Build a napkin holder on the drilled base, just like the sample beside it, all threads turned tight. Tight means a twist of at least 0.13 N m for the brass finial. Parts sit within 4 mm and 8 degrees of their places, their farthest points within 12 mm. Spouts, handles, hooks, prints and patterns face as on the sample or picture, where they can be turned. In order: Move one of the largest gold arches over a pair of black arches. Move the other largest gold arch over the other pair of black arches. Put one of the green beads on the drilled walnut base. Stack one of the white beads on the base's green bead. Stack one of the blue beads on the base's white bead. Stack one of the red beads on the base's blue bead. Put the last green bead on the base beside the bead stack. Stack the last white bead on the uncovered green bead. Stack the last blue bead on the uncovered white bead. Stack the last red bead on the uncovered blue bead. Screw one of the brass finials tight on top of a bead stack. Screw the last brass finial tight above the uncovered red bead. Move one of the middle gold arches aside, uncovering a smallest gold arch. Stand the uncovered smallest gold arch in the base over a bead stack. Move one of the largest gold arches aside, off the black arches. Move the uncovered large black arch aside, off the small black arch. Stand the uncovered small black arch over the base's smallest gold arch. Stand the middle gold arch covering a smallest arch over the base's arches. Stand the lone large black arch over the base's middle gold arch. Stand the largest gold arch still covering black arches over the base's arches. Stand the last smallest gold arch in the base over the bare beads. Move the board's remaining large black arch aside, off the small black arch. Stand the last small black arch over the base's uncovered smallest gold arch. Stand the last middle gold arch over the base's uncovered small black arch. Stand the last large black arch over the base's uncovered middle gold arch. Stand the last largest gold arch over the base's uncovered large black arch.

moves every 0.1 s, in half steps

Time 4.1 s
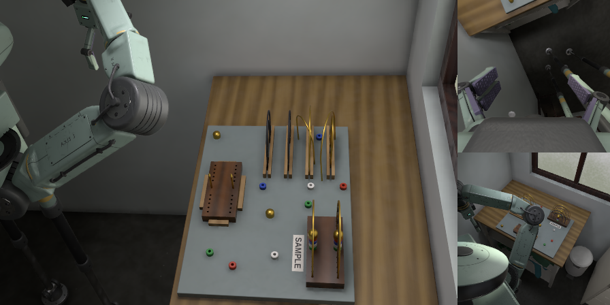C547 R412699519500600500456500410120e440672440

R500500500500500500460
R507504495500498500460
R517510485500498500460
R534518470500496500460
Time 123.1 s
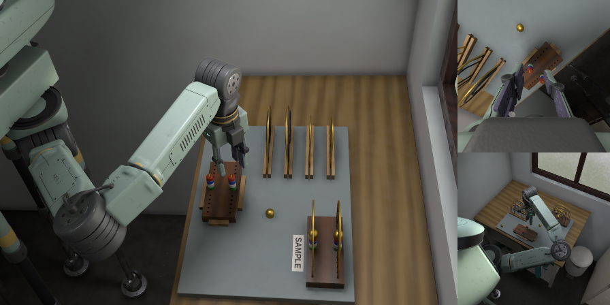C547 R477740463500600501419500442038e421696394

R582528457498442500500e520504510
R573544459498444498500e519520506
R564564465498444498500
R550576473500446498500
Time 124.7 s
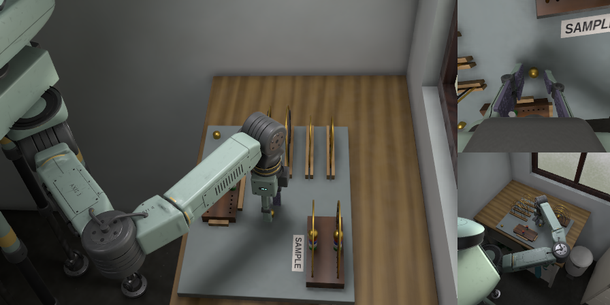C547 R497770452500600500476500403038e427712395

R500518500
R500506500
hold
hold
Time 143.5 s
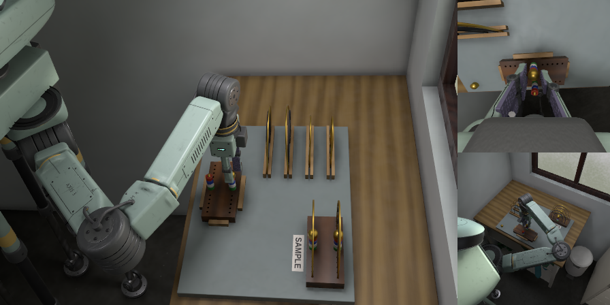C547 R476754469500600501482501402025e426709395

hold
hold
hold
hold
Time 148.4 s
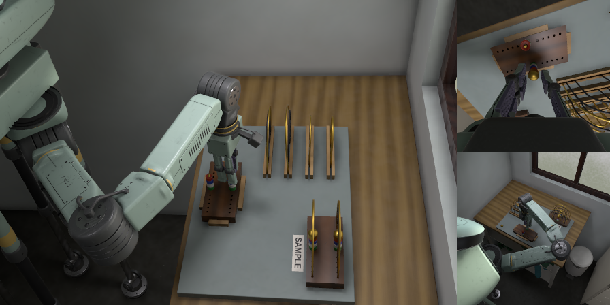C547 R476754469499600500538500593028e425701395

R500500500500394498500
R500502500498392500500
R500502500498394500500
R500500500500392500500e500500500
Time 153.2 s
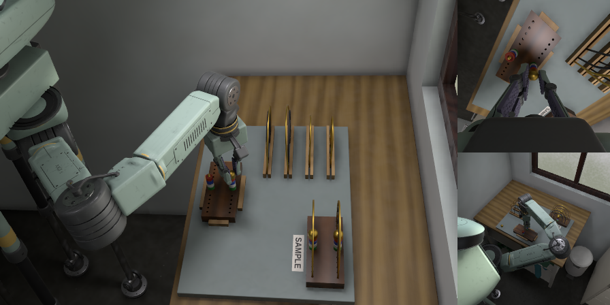C547 R476754469500600500590500543018e422690397

R500500500502558500500
R500500500500558500500
R500500500500560502500
R500500500500552502500e499486506
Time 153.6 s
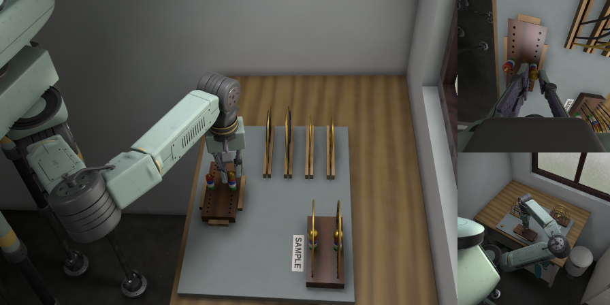C547 R476754469500600501600500506018e421686397

R500500500500478500500
hold
hold
hold
hold
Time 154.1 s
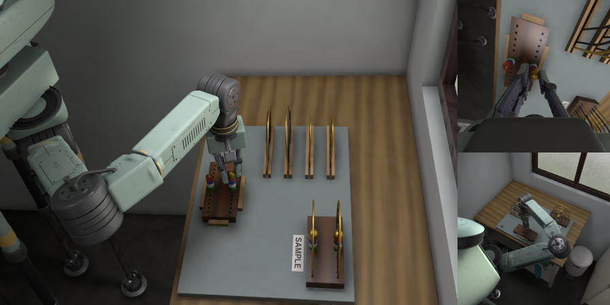C547 R476754469500600501599500515018e421688397

R500500500500506500500
R500500500500510500500
R500500500500508500500
hold
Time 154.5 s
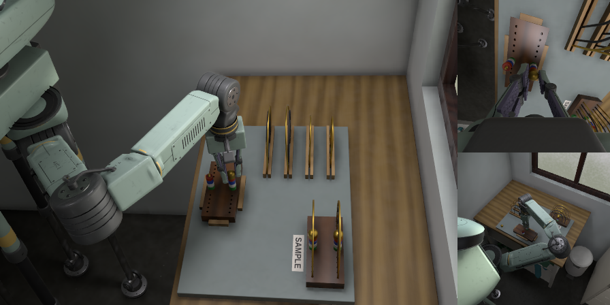C547 R476754469501600501599499511018e421687397

hold
R500500500500512500500
R500500500500520500500
R500500500500514500500
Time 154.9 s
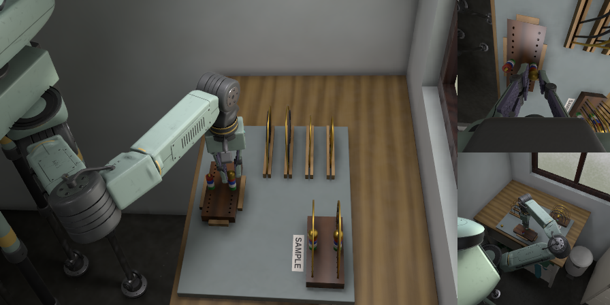C547 R476754469501600501600499503018e421687397

hold
hold
R500500500500502500514
hold
hold
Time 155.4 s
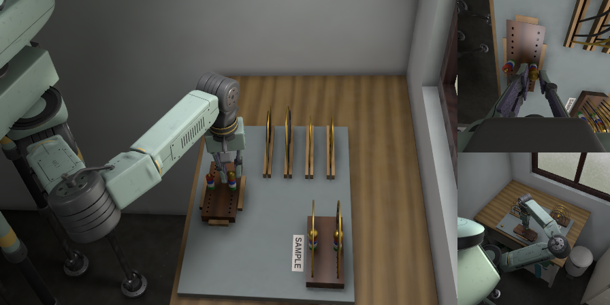C547 R476754469501600501600499502020e420686397

hold
hold
hold
R500492500500498500500
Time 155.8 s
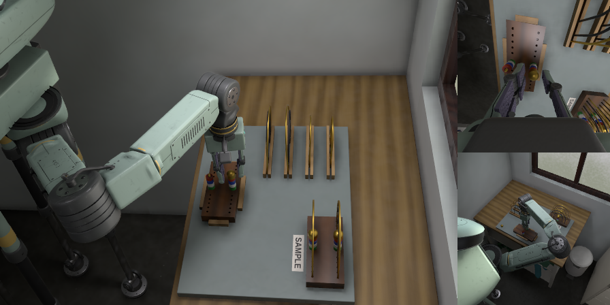C547 R476754469501600501600499501032e420686397

R500476500500496500500e500500500
R498456508500484500506e504502501
R494436521500466500500e512494510
R490430543498452500500e525486521
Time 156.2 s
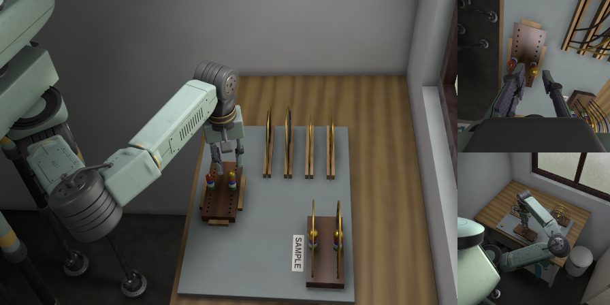C547 R475745471501600501599499514035e421686398

R486438564498446500500
R482458584500442502500
R478484592500442502500
R478504596500442500500
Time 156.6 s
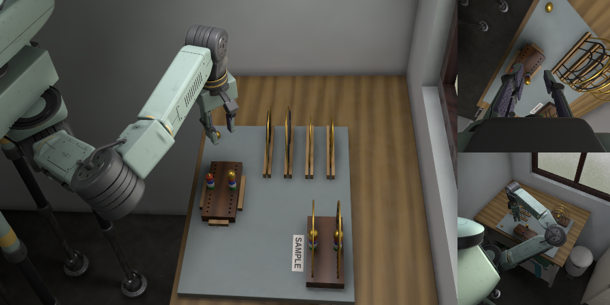C547 R472736488500600500584500554038e432683407

R476522595500444500500
R478536592500444500500
R480548582502444500500e561534554
R482562574502442500500e557544552
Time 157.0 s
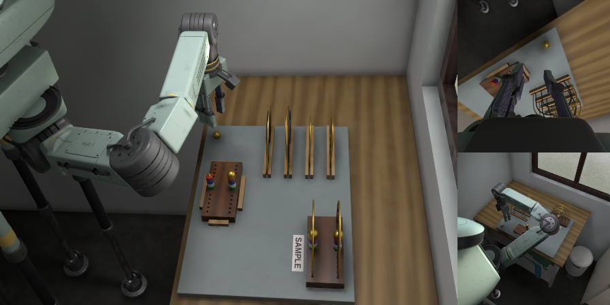C547 R467743507500600500554500584038e446687420

R485574566500442500500e553548551
R488576551500448500500
R492570529502456500500
R495556513502470500500
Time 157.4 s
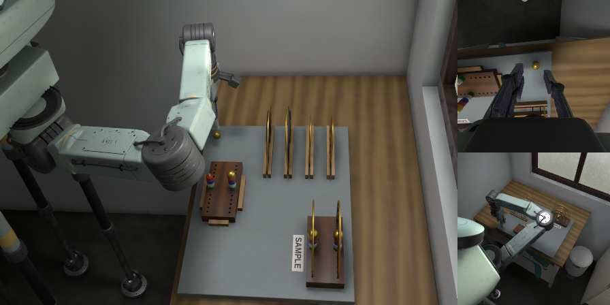C547 R464759518500600500518500598038e455696429

R499536506
R500518500
R500506498
hold
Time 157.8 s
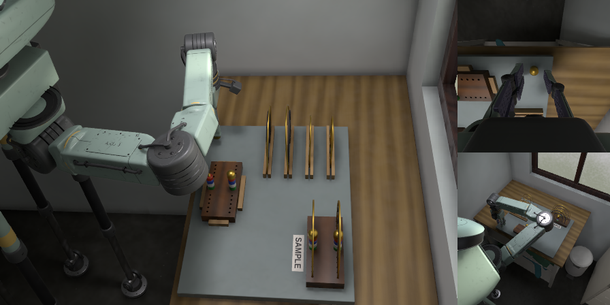C547 R464764519500600500512500599038e456699429

hold
R504514501
R508528500
R506534499
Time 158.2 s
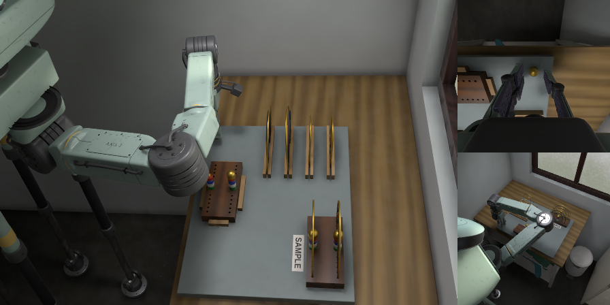C547 R465767519500600500512500599038e456701429

R504532499500500498475
R500518500
R500506500500500500500
R500500500
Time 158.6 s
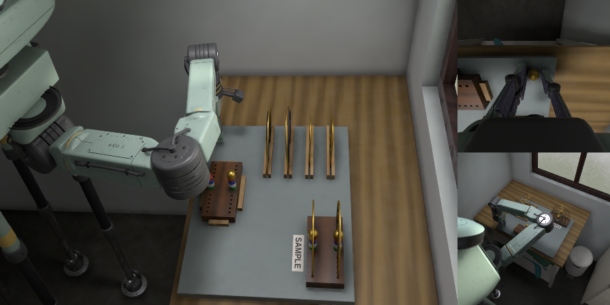C547 R465771519500600500512500599029e457703429

hold
hold
hold
hold
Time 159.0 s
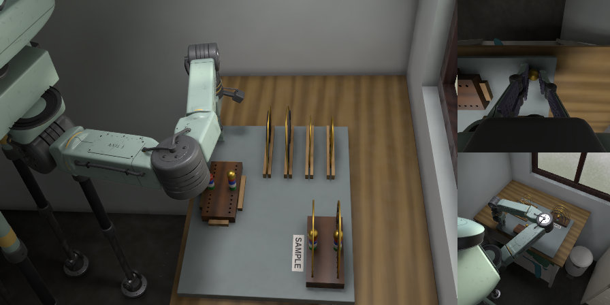C547 R465771519500600500512500599018e457703429

R500498500500500500492
R500486500500498500500
R500468498500494500500
R500448488500478500500
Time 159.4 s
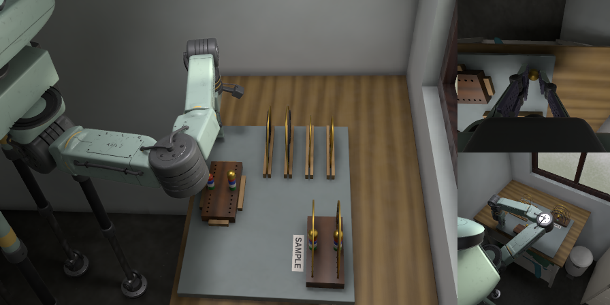C547 R465766519500600500508500600018e456701429

R499434475500460500500
R496428456500450500500
R494436438500446500500e464498444
R495454422500446502500e457512435
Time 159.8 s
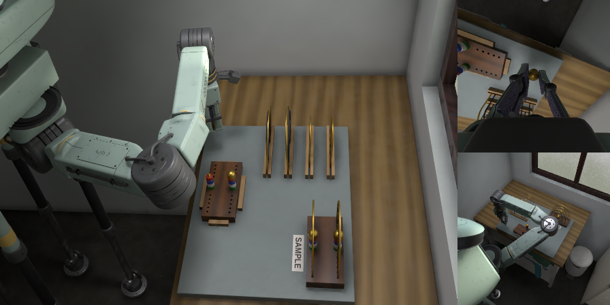C547 R464752508501600501471499596018e450698420

R495468411498444502500e450518429
R493482407498446500500e444528428
R493490407498446500500e434512430
R493496407498446502500e425500433
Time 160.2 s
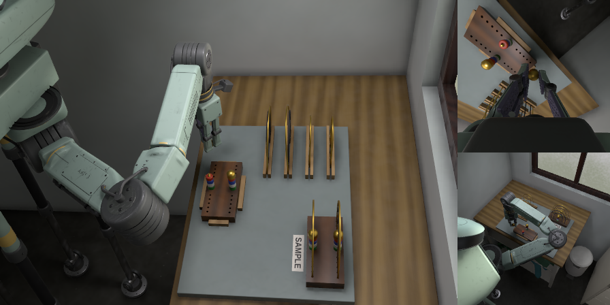C547 R463748488501600501435500576018e437702404

R493500407498446502500e417494435
R495506422500454500500e426494451
R496508438500464500500e442506462
R496512467498480500500e471510480
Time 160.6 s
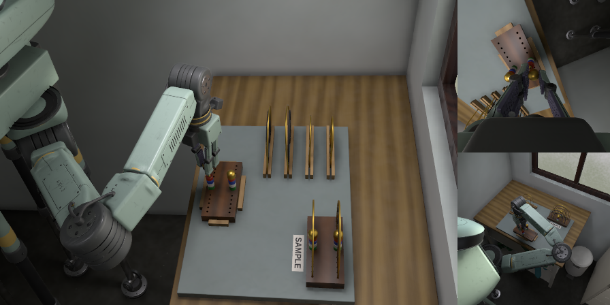C547 R462749473500600501416500554018e422702393

R500516490
R500510500
hold
hold
hold
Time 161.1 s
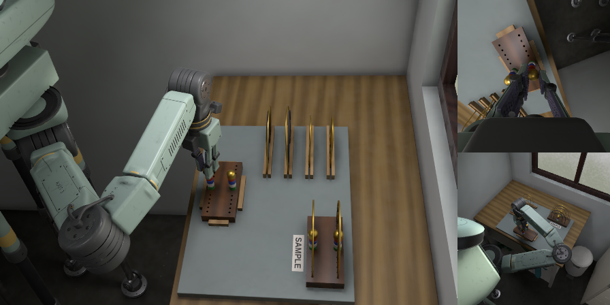C547 R462751472500600500415500552018e421703392

R502500500
hold
R504502499
R505504497
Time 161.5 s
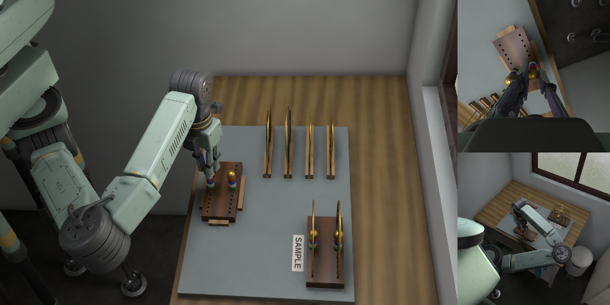C547 R462751472500600500415500552018e421703392

R503506496
R502506498
R500506500
R500508500
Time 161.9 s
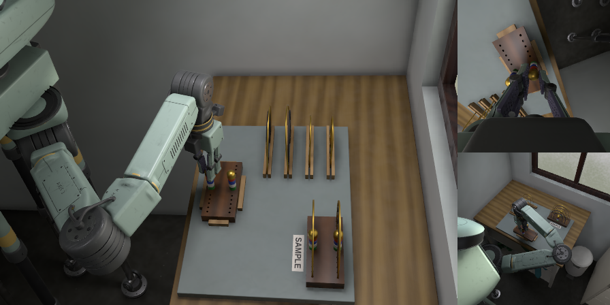C547 R463753471500600500415500552018e421704392

R500508500
R500508500
R500508500
R500500500
hold
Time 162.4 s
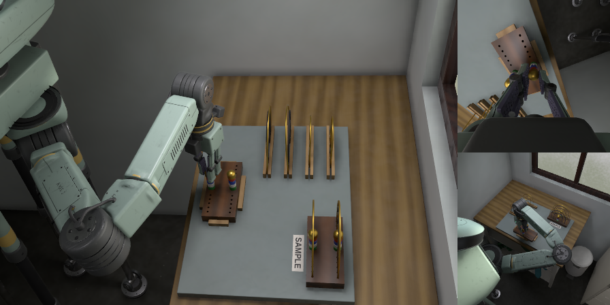C547 R463754471500600500415500552018e421704392

hold
hold
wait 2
R500500500500544500500
R500500500500588500500
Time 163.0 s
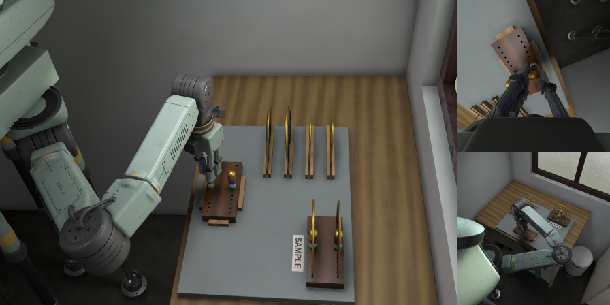C547 R463754471500600500422500563018e420703392

R500500500500602500500
R500500500500604500500
R500500500500606500500
R500500500500606498500e487466504
